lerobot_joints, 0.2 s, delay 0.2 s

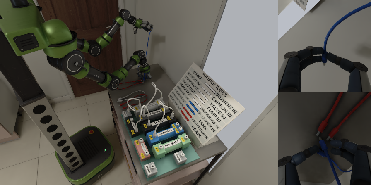R joints -15 33 69 -31 -94 -97, 673 -103 875, 3 16 -99, -32 93 15, 27, tips 0 -22 129, 12 21 130, -12 21 130. L joints -10 50 82 13 -80 -74, 811 -37 1252, 46 -86 -22, 55 47 -69, 6, tips 0 12 127, 12 -11 130, -12 -11 131. Torso joints 627. Base. Camera -71 -893 1757, 47 54 -70, 76 -65 1
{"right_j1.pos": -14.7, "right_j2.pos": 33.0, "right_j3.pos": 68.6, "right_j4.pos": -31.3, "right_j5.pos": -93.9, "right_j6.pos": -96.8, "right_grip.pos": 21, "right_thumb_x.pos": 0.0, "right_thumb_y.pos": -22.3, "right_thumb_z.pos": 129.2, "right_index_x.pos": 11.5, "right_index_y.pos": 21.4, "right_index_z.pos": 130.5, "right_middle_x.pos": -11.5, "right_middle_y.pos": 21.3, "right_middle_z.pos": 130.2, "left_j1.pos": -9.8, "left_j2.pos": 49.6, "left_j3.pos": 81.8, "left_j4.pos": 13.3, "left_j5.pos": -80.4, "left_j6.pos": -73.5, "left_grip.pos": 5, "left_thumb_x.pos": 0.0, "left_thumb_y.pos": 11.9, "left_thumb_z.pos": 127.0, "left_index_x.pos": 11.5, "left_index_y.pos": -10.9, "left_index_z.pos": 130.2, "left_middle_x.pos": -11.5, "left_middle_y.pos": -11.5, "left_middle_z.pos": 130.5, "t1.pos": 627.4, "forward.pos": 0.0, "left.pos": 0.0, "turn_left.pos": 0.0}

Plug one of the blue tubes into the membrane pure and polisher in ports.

{"right_j1.pos": -14.8, "right_j2.pos": 34.3, "right_j3.pos": 65.9, "right_j4.pos": -31.4, "right_j5.pos": -92.6, "right_j6.pos": -95.9, "right_grip.pos": 21, "right_thumb_x.pos": 0.0, "right_thumb_y.pos": -22.4, "right_thumb_z.pos": 129.2, "right_index_x.pos": 11.5, "right_index_y.pos": 21.4, "right_index_z.pos": 131.0, "right_middle_x.pos": -11.5, "right_middle_y.pos": 22.1, "right_middle_z.pos": 130.4, "left_j1.pos": -9.7, "left_j2.pos": 49.6, "left_j3.pos": 81.8, "left_j4.pos": 13.3, "left_j5.pos": -80.4, "left_j6.pos": -73.5, "left_grip.pos": 0, "left_thumb_x.pos": 0.0, "left_thumb_y.pos": 0.5, "left_thumb_z.pos": 120.4, "left_index_x.pos": 11.5, "left_index_y.pos": -0.8, "left_index_z.pos": 124.1, "left_middle_x.pos": -11.5, "left_middle_y.pos": -0.4, "left_middle_z.pos": 124.4, "t1.pos": 627.4, "forward.pos": -0.2, "left.pos": -0.1, "turn_left.pos": 0.0}
